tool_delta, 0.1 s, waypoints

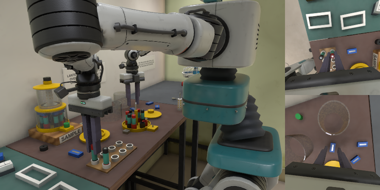R -58 323 1092, 0 100 0, 81 0 59, 42. L -156 313 576, 0 100 0, -87 0 50, 16. Base. Camera 367, -1 25 97, 100 2 0

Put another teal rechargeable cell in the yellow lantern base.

R500500500500500500500 L500500493499500501498 B500500500
